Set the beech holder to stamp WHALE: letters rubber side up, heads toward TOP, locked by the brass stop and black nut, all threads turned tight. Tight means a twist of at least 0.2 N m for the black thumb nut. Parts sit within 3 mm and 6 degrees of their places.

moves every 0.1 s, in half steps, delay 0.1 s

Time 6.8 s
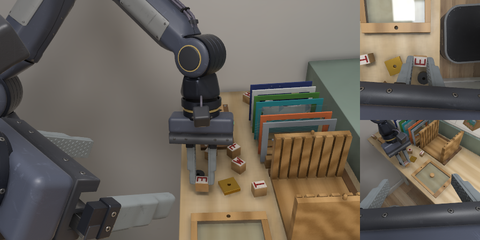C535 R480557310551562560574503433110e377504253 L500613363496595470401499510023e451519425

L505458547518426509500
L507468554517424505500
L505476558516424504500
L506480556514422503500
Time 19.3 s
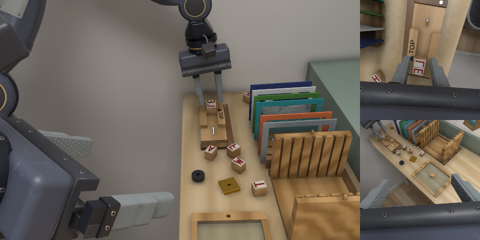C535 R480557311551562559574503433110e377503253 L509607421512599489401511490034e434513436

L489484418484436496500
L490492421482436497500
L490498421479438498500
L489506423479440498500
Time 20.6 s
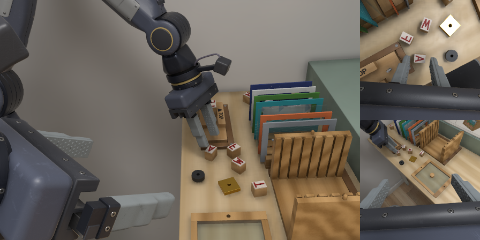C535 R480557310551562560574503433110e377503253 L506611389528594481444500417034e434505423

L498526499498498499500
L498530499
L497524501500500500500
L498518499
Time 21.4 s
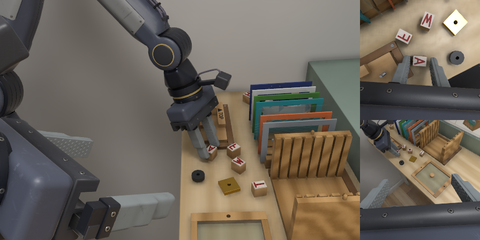C535 R480557310551562559574503433110e377503253 L506618389528594481445500417034e438508423

L499498502500500500466
hold
hold
hold
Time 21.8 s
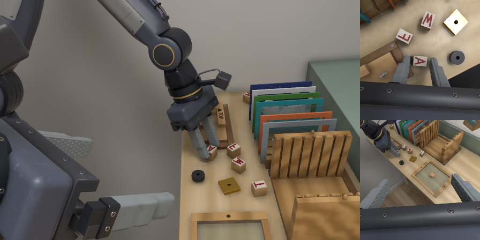C535 R480557310551562560574503433110e377503253 L506618389528594481445500417034e438508423

hold
hold
hold
hold
L498484499
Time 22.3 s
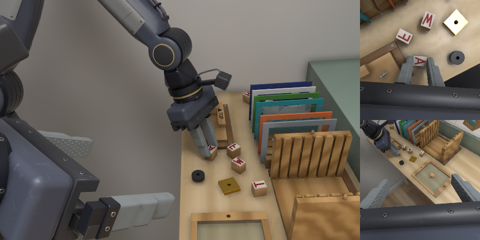C535 R480557310551562560574503433110e377503253 L506618389528594481445500417023e438508423

L497466501500496500500
L498452506499474508500
L500446511500450515500
L503448520502436518500
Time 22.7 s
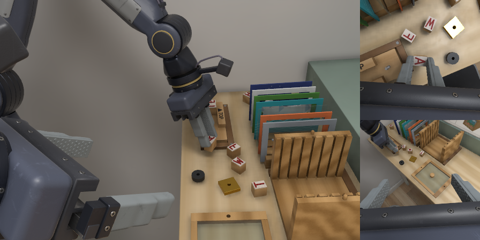C535 R480557311551562559574503433110e377503253 L506610390527595484457497410023e435505422

L502458529502430516500
L501466535501426513500
L502472537502428512500
L504478540505428509500
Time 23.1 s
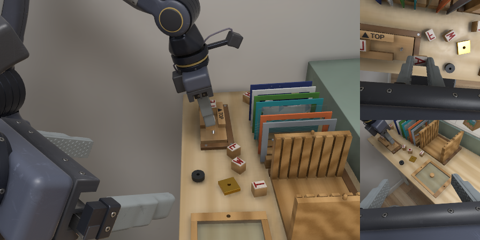C535 R480557310551562559574503433110e377503253 L506602396520598498510496401023e432501415

L505482543508426507500
L502486544507426503500
L504490545508426501500e515502484
L503496546512426498500
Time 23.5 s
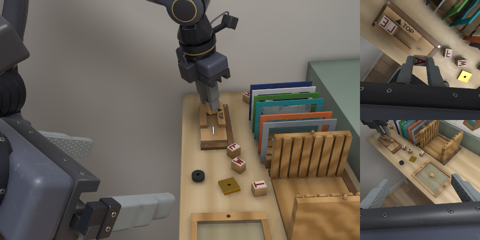C535 R481557310551562559574503433110e377503253 L507598406513598512561502421023e433501410

L503504546512428496500
L504510545514428492500
L503518542514430491500
L502526533513440490500
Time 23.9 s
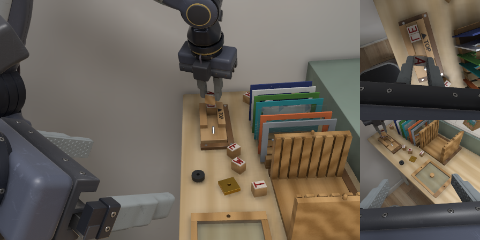C535 R480557310551562559574503433110e377503253 L509600416505596526594504466023e438502405

L499530523510450491500
L500526511507470492500
L499518504504486495500
L497508501
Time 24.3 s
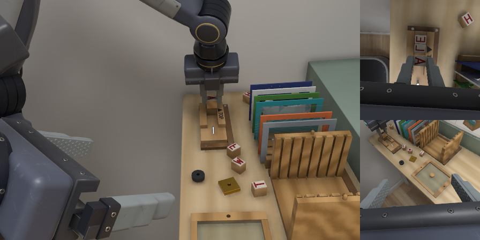C535 R480557310551562559574503433110e377503253 L509606420501594534600500498023e445505399

L498502499
hold
hold
L497512501
L497524503501498503500
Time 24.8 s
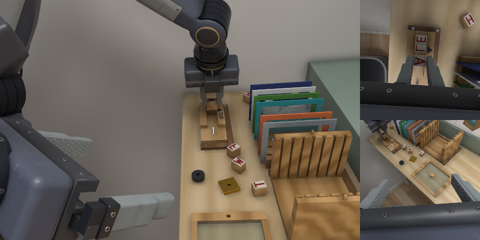C535 R480557310551562560574503433110e377503253 L509607420501594534600500498023e445505399

L499524504
L499520502500500500500
L497518501
L497514501
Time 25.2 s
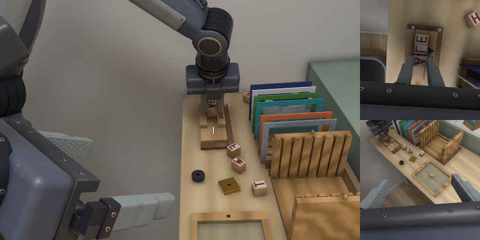C535 R481557310551562560574503433110e377503253 L509612420500594535600501499023e448508398

L499508504
L498502506
hold
hold
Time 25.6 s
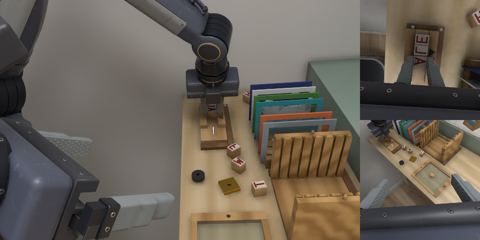C535 R480557310551562560574503433110e377503253 L509614421500594535600501498023e449508398

hold
L497500501500500500511
hold
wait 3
L500498500
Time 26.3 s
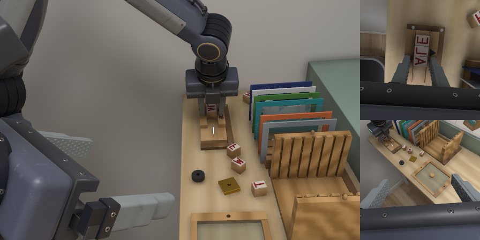C535 R480557310551562560574503433110e377503253 L509614421500594535600501498034e449508398

L502482501500504500500
L503456503500510500500
L521442519498526499500
L552444544496552500500
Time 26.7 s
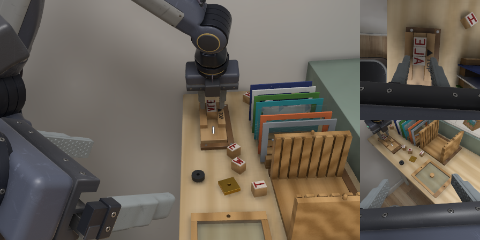C535 R480557310551562560574503433110e377503253 L511607422503594534599501488034e445506401

L574460563496570500503
L583482569499578497500
L577508562502572494500
L566528556504564495500
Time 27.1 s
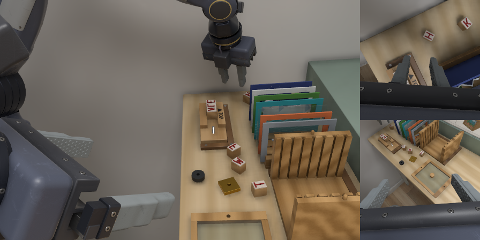C535 R481557310551562560574503433110e377503253 L526602435519594527582500443034e446508410

L547538540506548496503
L523542518503528497500
L506530502501512496500
L498514499
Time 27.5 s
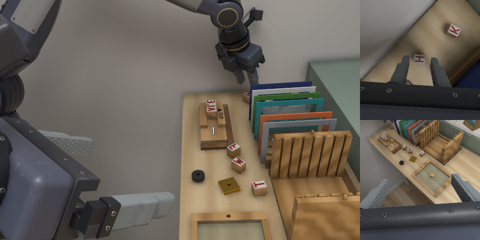C535 R481557311551562559574503433110e377503253 L535610442528593522562500421037e451515419

hold
hold
L498498499
L498504499
L498518499499498502500
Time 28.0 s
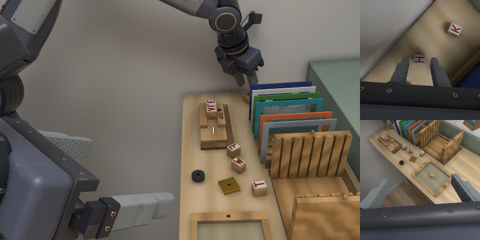C535 R480557310551562559574503433110e377503253 L535611442529593523561500421037e451516419

L497526501
L497528501
L497522501
L498514499
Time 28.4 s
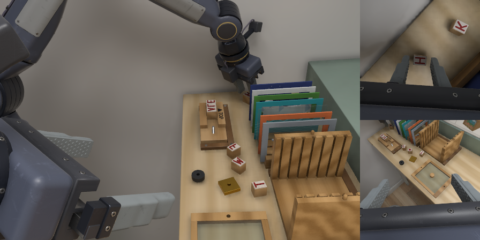C535 R480557310551562559574503433110e377503253 L535617442528593522562500421037e454518419

L498506499
L498502499
hold
L498498499500500500463
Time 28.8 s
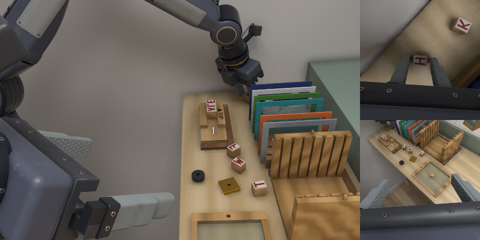C535 R480557310551562559574503433110e377503253 L535619442528593522562500422037e455519419

hold
hold
hold
hold
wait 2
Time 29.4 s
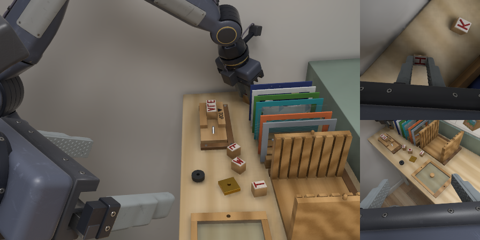C535 R480557310551562559574503433110e377503253 L535619442528593522562500421023e455519419

hold
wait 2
L497480501
L496460499500496500500
L484436485499478502500
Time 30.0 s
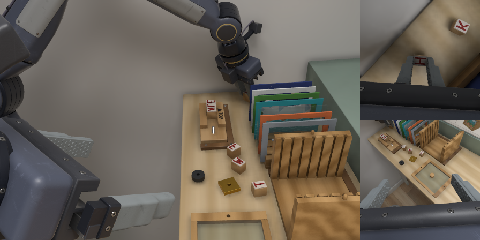C535 R481557311551562559574503433110e377503253 L534616442528593523562500422023e454518419

L467422468497460503500
L448428447497446503500e466458456
L431446430499434502500
L421472422502432501500
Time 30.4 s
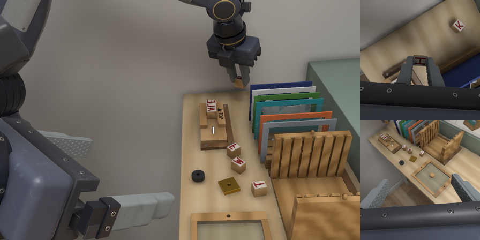C535 R480557310551562559574503433110e377503253 L526601433518594528584500447023e447510412

L421494422504434501500
L432520437504444500500
L450540452504456500500
L470538473502474501500
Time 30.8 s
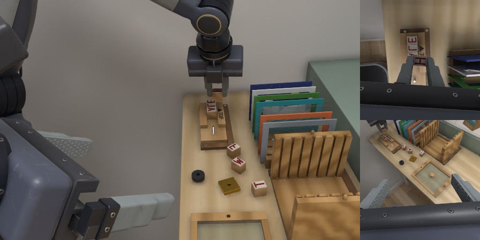C535 R480557310551562559574503433110e377503253 L510603417503593537600500493023e444505397

L488526491500488500500
L496512500
hold
hold
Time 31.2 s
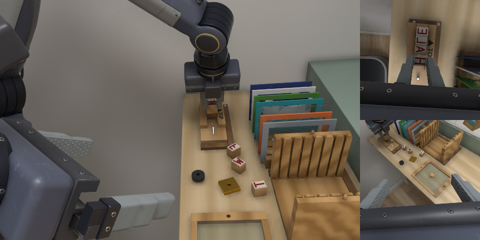C535 R481557310551562560574503433110e377503253 L509607416500593537600500498023e446506395

hold
L500514500
L500526500
L497528501
L497520501500500500500
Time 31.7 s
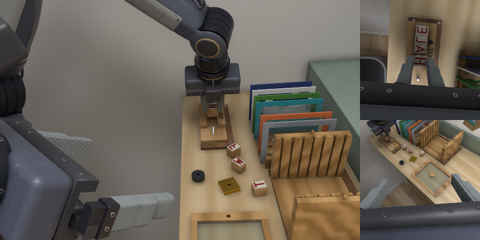C535 R480557310551562560574503433110e377503253 L509611416500593537600500498023e448507395

L497516501
L500514500
L499508502
L498502506
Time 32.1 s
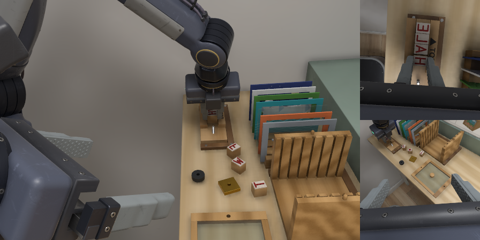C535 R480557310551562560574503433110e377503253 L509614416500593537600501498023e450508394

L498500506
hold
hold
L499500502500500500511
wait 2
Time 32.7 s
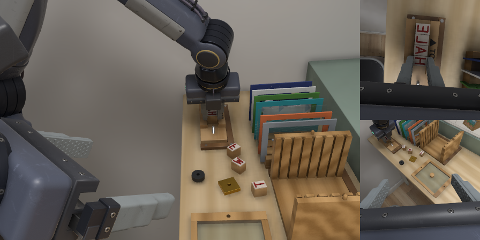C535 R480557310551562560574503433110e377503253 L509615416500593537600501498023e450509394

hold
hold
hold
L497494501
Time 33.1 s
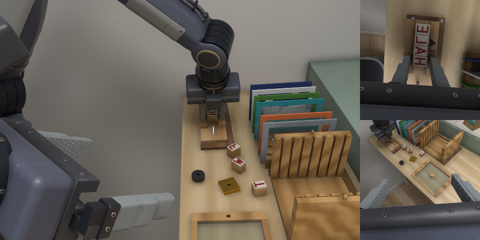C535 R481557310551562560574503433110e377503253 L509615416500593537600501498034e450509395

L498472499500502500500
L500448494499506502500
L507432471496516500500
L514426443493526502500
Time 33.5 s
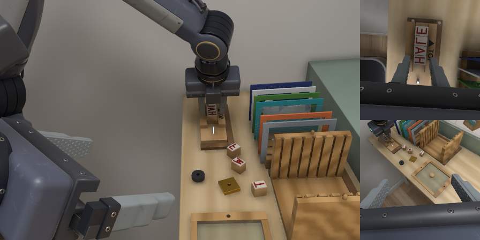C535 R480557310551562560574503433110e377503253 L509607415501593536600501494034e445505396

L520436422492532503500
L525454409492534503500
L527470399493536502500
L527484399493538502500
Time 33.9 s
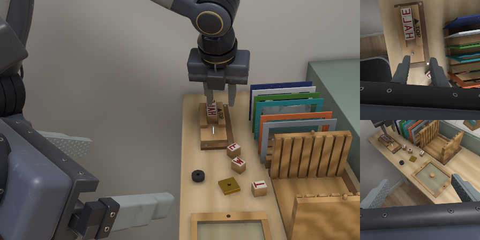C535 R480557310551562560574503433110e377503253 L514596400507595530596502473034e442503395

L523510414493536502500
L516538431496534500500
L509560461496530500500
L503572482496524500500e530520501
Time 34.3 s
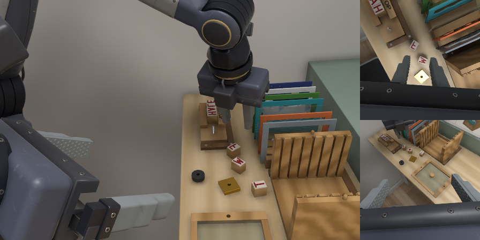C535 R480557310551562559574503433110e377503253 L519597381513596524585501448034e445506390

L501560498498514499500e525516503
L497542501e515512500
L497520501
hold
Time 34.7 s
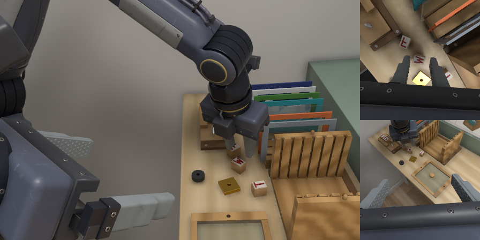C535 R481557310551562560574503433110e377503253 L520611378515597520578501438034e451509389

hold
hold
hold
L497512503500502500500
L497524503498502499500
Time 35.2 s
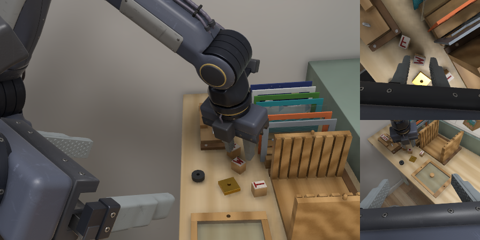C535 R480557310551562560574503433110e377503253 L520612378516597520578500438034e451509389

L497528501
L497524501
L497518501
L499512502
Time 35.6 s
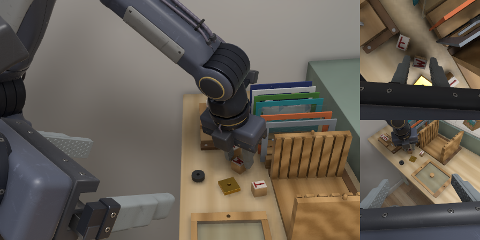C535 R480557310551562560574503433110e377503253 L520618379516597520578500437034e453511389

hold
hold
L497498501500500500466
hold
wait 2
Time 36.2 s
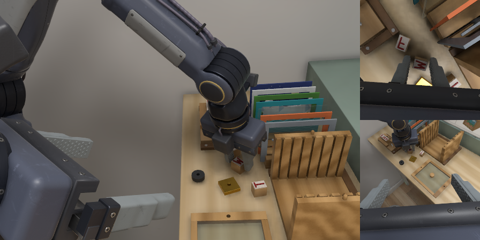C535 R480557310551562560574503433110e377503253 L520619379516597520578500437034e454512388

hold
hold
hold
hold
